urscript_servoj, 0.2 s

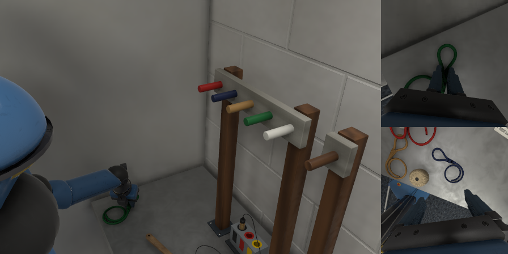R joints 40 -2 118 2 -113 120, 340 -427 981, 4 0 -100, 35 -94 2, 94. L joints 12 18 54 -15 -50 -145, 583 367 797, 33 27 -91, 64 -77 0, 17. Torso joints 801. Base. Camera 42 -535 1728, 60 62 -50, 72 -69 1
servoj([0.6982, -0.0359, 2.0509, 0.0271, -1.9801, 2.0992]) # right
rq_move(0) # right
servoj([0.2094, 0.3187, 0.9394, -0.2568, -0.8801, -2.5356]) # left
rq_move(208) # left
set_torso([0.801])
set_base([0.000, 0.000, 0.0000])

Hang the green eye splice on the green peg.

servoj([0.6970, -0.0347, 2.0494, 0.0267, -1.9803, 2.1002]) # right
servoj([0.2082, 0.3225, 0.9297, -0.2571, -0.8736, -2.5326]) # left
rq_move(255) # left
set_base([0.000, 0.000, 0.0004])
